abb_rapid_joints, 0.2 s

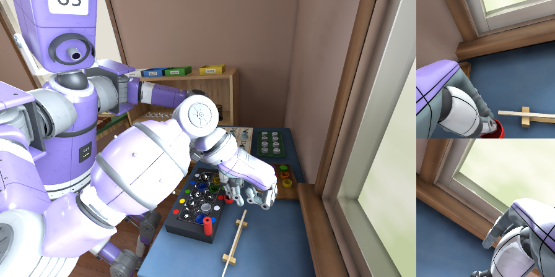R joints 100 34 -55 100 43 -91 50, 616 -124 181, 0 0 -100, 100 0 0, 22, tips 15 21 124, 16 73 126, 6 43 74, -10 40 66. L joints 104 27 -88 107 32 -83 108, 556 4 67, 9 -25 -96, -94 -34 0, 0, tips 15 -40 125, 17 -52 126, 6 -44 67, -10 -41 60. Torso joints 336. Base. Camera 620 -419 492, -26 85 -46, 96 25 -8
T_ROB_R: MoveAbsJ [99.8,33.8,-55.3,99.5,43.2,-90.6,50.2], vmax, fine, tool0;
T_ROB_R: g_MoveTo 22.4;
T_ROB_R: Set_thumb [15.0,20.9,124.4];
T_ROB_R: Set_index [15.5,73.1,125.7];
T_ROB_R: Set_middle [6.1,43.5,73.9];
T_ROB_R: Set_ring [-9.8,40.0,65.5];
T_ROB_L: MoveAbsJ [103.8,27.1,-88.0,107.3,32.4,-82.9,108.0], vmax, fine, tool0;
T_ROB_L: g_MoveTo 0.0;
T_ROB_L: Set_thumb [15.2,-39.6,125.0];
T_ROB_L: Set_index [16.7,-52.0,125.8];
T_ROB_L: Set_middle [6.3,-43.7,67.3];
T_ROB_L: Set_ring [-9.8,-41.1,59.8];
Set_torso [336.4];
Set_base [0.0,0.0,0.0];

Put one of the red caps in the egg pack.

T_ROB_R: MoveAbsJ [99.8,33.8,-55.3,99.6,43.1,-90.6,50.3], vmax, fine, tool0;
T_ROB_R: g_MoveTo 22.6;
T_ROB_R: Set_thumb [15.1,21.0,124.4];
T_ROB_R: Set_index [15.4,72.9,125.6];
T_ROB_R: Set_middle [5.8,43.7,73.3];
T_ROB_R: Set_ring [-9.8,40.0,65.6];
T_ROB_L: MoveAbsJ [103.2,26.7,-90.0,114.8,31.1,-82.6,106.5], vmax, fine, tool0;
T_ROB_L: Set_thumb [16.1,-48.1,122.1];
T_ROB_L: Set_index [17.7,-45.5,123.9];
T_ROB_L: Set_middle [6.3,-43.7,67.2];
T_ROB_L: Set_ring [-9.8,-41.1,59.7];
